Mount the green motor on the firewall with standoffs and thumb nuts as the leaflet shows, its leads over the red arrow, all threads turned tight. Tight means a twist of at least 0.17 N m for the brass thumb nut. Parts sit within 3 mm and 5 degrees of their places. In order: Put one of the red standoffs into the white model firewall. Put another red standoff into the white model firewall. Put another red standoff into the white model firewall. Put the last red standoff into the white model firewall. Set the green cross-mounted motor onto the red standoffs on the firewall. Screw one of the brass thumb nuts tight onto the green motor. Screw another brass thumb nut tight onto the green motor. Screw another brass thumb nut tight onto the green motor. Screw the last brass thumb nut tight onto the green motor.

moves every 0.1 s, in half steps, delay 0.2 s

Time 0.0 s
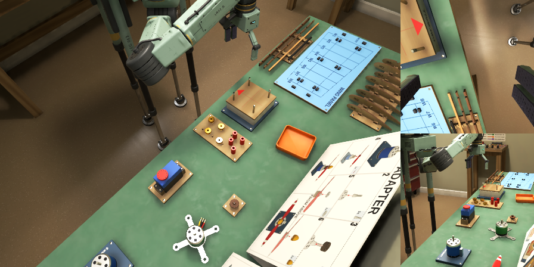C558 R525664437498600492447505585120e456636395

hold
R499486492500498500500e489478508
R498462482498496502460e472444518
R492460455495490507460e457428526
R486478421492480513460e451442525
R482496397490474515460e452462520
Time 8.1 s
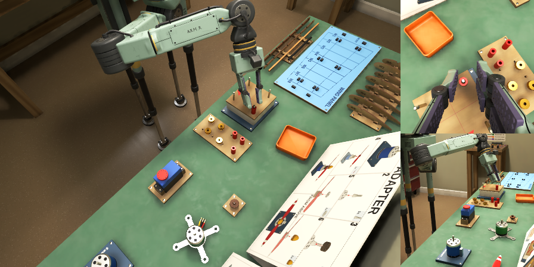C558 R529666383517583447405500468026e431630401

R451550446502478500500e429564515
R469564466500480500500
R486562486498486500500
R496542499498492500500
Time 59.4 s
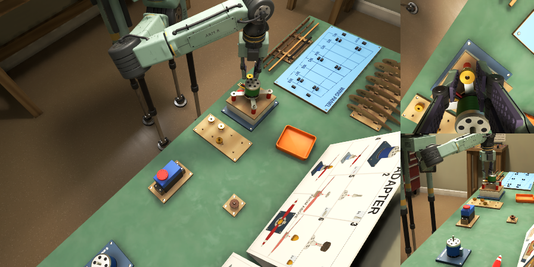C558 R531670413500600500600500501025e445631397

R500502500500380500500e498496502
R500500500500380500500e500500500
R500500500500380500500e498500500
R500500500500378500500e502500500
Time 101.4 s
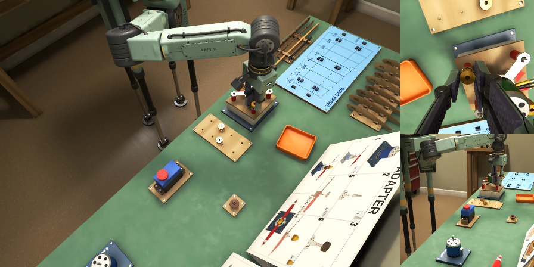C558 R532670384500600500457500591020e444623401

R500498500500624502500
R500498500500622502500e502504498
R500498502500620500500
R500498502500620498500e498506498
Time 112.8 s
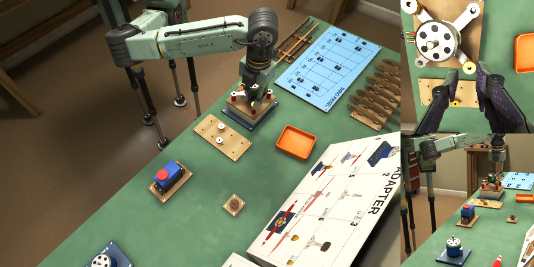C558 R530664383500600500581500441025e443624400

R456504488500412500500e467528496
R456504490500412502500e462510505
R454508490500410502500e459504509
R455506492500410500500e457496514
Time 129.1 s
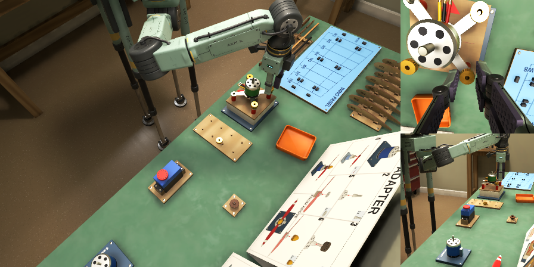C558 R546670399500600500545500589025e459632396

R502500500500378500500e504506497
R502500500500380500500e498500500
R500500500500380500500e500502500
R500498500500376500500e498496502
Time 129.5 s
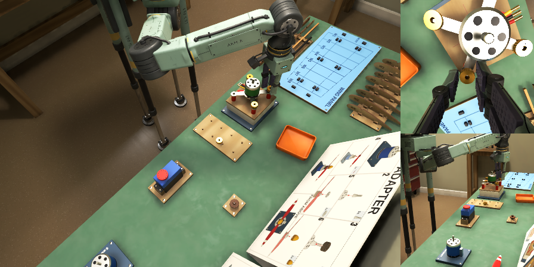C558 R546670399500600500459500591025e459632396

R500500500500378500500e500500500
R500500500500380500500e502508498
R500500500500380500500e498498500
R500502500500378500500e498500500
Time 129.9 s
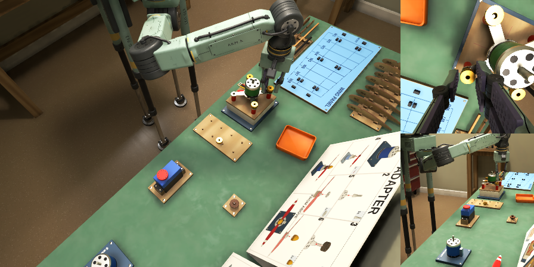C558 R546670399500600500403500526025e459632396

R500500500500380498500e498498500
R500500502500378500500e498500500
R500500500500380500500e502506498
R500500500500388500490
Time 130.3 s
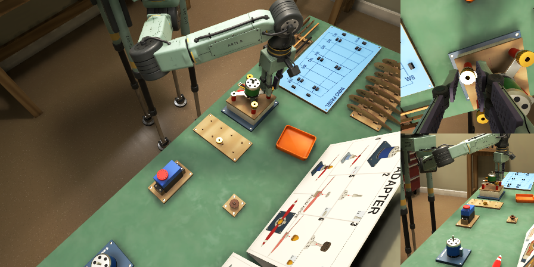C558 R546670399500600500418500443025e459632396

R500500500500428500500
R500500500500482500500
R498500500500546500500e493484505
R500500500500596500500
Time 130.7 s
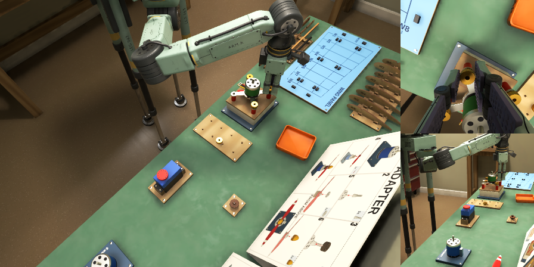C558 R546670399500600500478500403021e460635395

R500500500500618500500e489468509
R500500500500622500500e489462511
R500500500500620500500
R500500500500622500500e492462515
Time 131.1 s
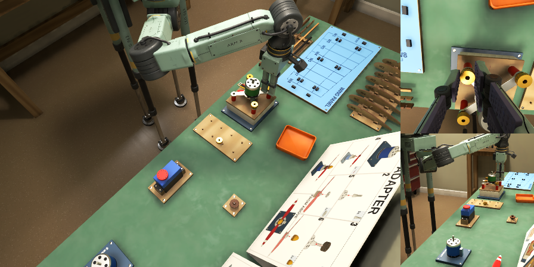C558 R546670399500600500430500429021e458631396

R500500500500624500500
R500500502500622500500e499490504
R500500502500620500500
R500500502502622500500e500504498
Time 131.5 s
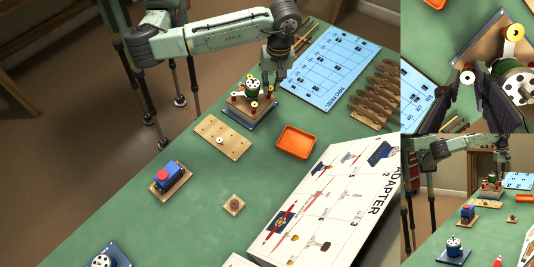C558 R546670399500600500400500498020e457623399

R500500502502622500500
R500500502502622500500e502502500
R500500502500620500500
R500500502500622500500e502506498
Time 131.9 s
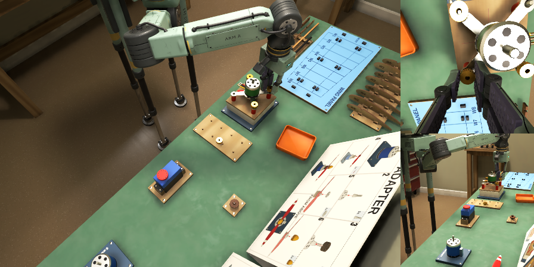C558 R546670399500600500435500576020e457623399

R500500502502620500500
R500500502502624500500e501508496
R500500502500622500500
R500500502500622500500e502506498
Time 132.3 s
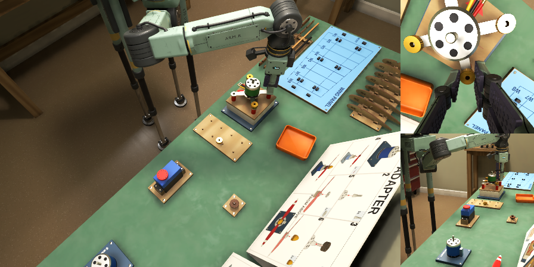C558 R546670399500600500528500596020e457623400

R500500500500622500500
R500500500502620500500e501508496
R500500500500620500500
R500500500500620500500e500500500
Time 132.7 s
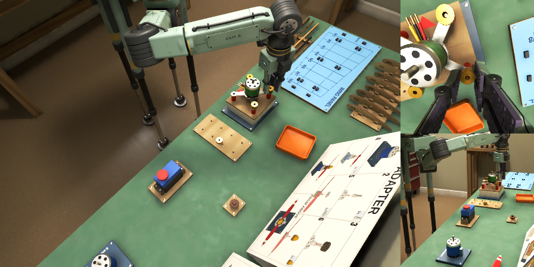C558 R546670399500600500592500539020e457623400

R500500500500622500500e498498502
R500498500500624500500e498494502
R500498500500620500500e498498500
R500498500500614500500
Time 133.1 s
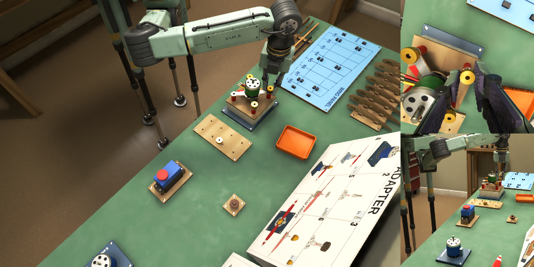C558 R546670399500600500589500453020e457623400

R500498500500572500500
hold
R500498500500504500500
hold
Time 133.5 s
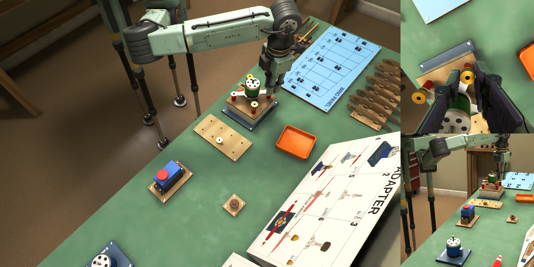C558 R546670399500600500537500407020e456621400

R500498500500500500510
R500500500500498500504
R500500500500488500500
R500500500500448500500
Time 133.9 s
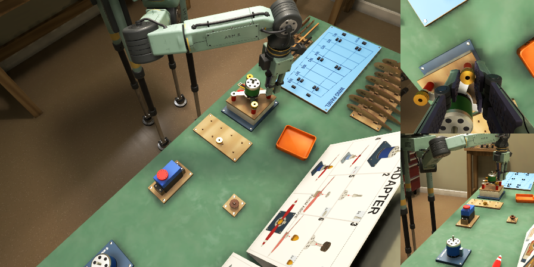C558 R546670399500600500532500405022e456621400

R500500500500406500500e504530487
R500502500500384500500
R500502500500376500500e508534487
R500502500498376500500
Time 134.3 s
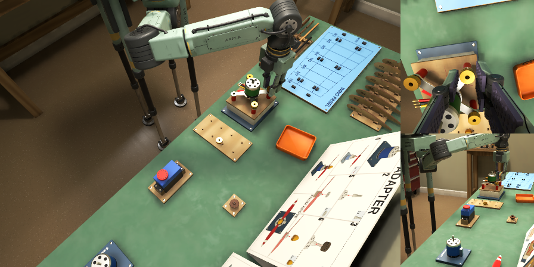C558 R546670399500600500563500422025e457625399

R500500500498378500500
R500500500500378500500e504510497
R500500500500376500500e500496502
R498498500500380500500e502502500
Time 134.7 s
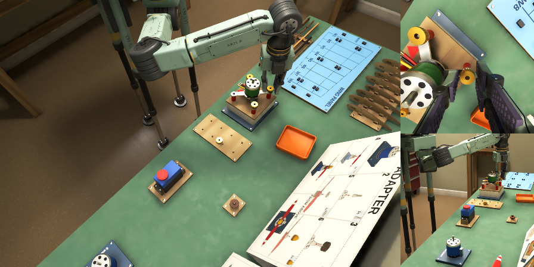C558 R546670399500600500599500511025e459632396

R500500500500376500500e500498500
R500502500500380500500e502500500
R500500500498378500500e496492503
R502500500500376500500e502496502
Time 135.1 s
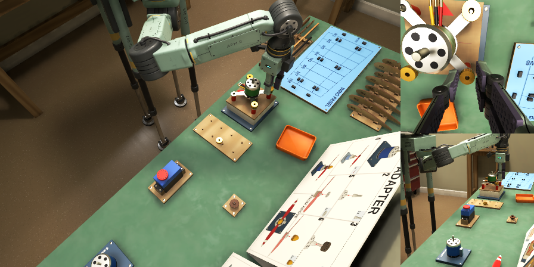C558 R546670399500600500555500583025e459632396

R502500500500376500500e504502499
R502500500500378500500e502500500
R500500500500378500500e502506498
R500500500500376500500e500494502
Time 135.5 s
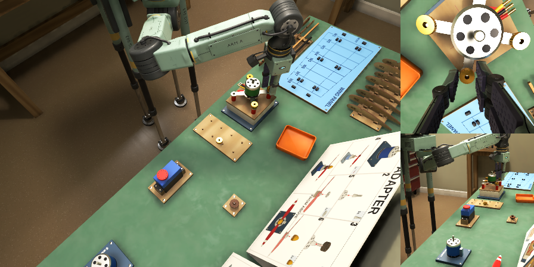C558 R546670399500600500481500598025e459632396

R500502500500378500500e496500501
R500500500498378498500e500506498
R500500500500378498500e498500500
R500500500500376500500e502502500
